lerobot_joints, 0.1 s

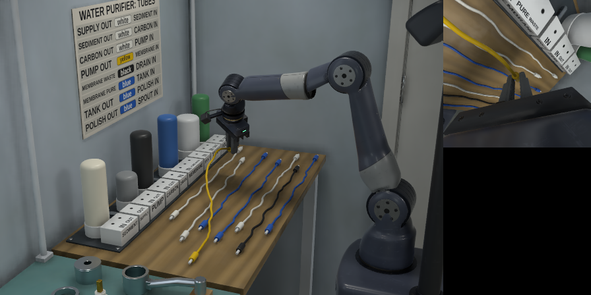R joints 5 27 72 -21 72 -55, 556 -115 907, 15 -35 -93, 80 -51 32, 13. Torso joints 300. Base. Camera -53 1498 1526, 35 -87 -34, -93 -37 0
{"j1.pos": 4.7, "j2.pos": 26.7, "j3.pos": 72.0, "j4.pos": -20.7, "j5.pos": 71.7, "j6.pos": -55.2, "grip.pos": 12, "t1.pos": 300.2, "forward.pos": 0.0, "left.pos": 0.0, "turn_left.pos": 0.0}

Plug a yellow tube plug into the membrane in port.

{"j1.pos": 5.0, "j2.pos": 26.7, "j3.pos": 70.0, "j4.pos": -11.8, "j5.pos": 67.1, "j6.pos": -44.9, "grip.pos": 0, "t1.pos": 300.2, "forward.pos": 0.2, "left.pos": 0.0, "turn_left.pos": 0.0}
